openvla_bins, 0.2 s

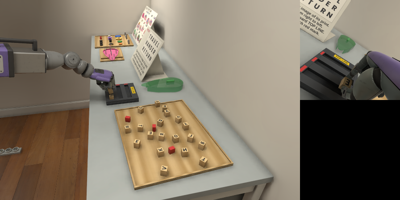R -194 -57 1022, 15 72 68, 96 -28 8, 1, tips 15 31 122, 16 62 122, 7 32 74, -8 29 67, -17 31 59. Base. Camera 1385, 1 -85 -53

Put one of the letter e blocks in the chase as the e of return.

127 131 130 128 128 128 0 128 128 128 128 128 128 128 128 128 128 128 128 128 128 128 128 128 128
